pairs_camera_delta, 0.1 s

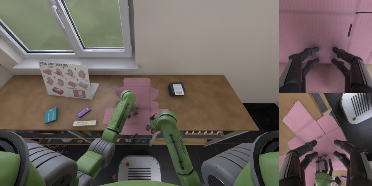R 89 206 716, -15 31 94, -54 77 -34, 44, tips 18 -30 147, 18 30 146, -18 30 147, -18 -30 146. L -70 155 863, 0 50 86, -100 -1 1, 34, tips 19 25 146, 18 -25 146, -18 -25 147, -18 25 147. Base. Head 0 54. Camera 1610, 0 -58 -81

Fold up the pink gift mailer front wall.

R: position x=-32 y=+45 z=+17 rotation rx=+9.5 ry=-2.7 rz=-16.5 grip=-1 thumb thumb_x=+0 thumb_y=-1 thumb_z=-1 index index_x=+0 index_y=+0 index_z=+0 middle middle_x=+0 middle_y=-1 middle_z=+0 ring ring_x=+0 ring_y=+0 ring_z=+0 | L: position x=-2 y=+8 z=+8 rotation rx=+0.0 ry=+0.1 rz=-0.2 grip=+1 thumb thumb_x=+0 thumb_y=+0 thumb_z=+1 index index_x=+0 index_y=-1 index_z=+2 middle middle_x=+0 middle_y=+0 middle_z=+0 ring ring_x=+0 ring_y=+0 ring_z=+0 | base forward=+0 left=+0 turn_left=+0.0
